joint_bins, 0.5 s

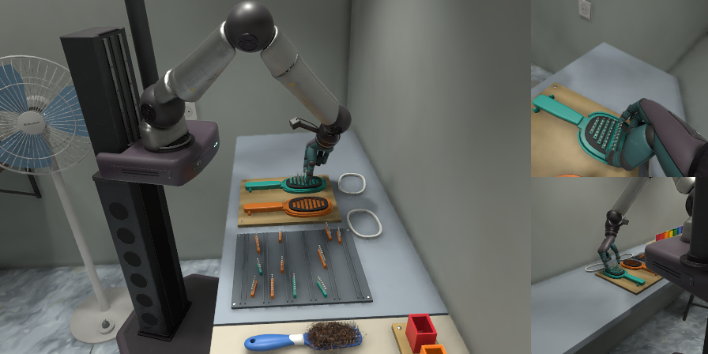R joints 14 55 36 99 2 48 -89, 411 171 50, -22 -17 -96, -28 95 -11, 34, tips 15 13 124, 15 79 125, 6 44 72, -10 41 64, -21 39 58. Torso joints 687. Base. Camera 604 -876 647, -26 83 -49, 96 27 -6

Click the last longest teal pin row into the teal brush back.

127 129 128 127 128 128 128 83 128 128 128 128 128 128 128 128 128 128 128 128 128 128 128 128 128 128 128
